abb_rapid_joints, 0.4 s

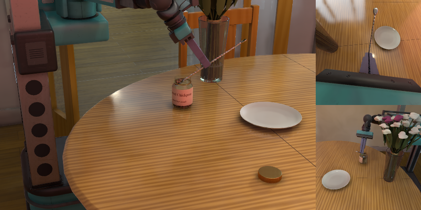R joints 72 93 72 30 -75 -61, 377 -602 159, 55 -15 -82, -26 -97 0, 3. Torso joints 573. Camera -240 -1959 686, 28 86 -42, 95 -31 -1
MoveAbsJ [72.3,93.5,71.6,30.0,-75.1,-60.5], vmax, fine, tool0;
g_MoveTo 2.6;
Set_torso [573.0];

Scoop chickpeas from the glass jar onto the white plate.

MoveAbsJ [68.4,94.8,99.3,21.5,-79.0,-54.8], vmax, fine, tool0;
g_MoveTo 0.2;
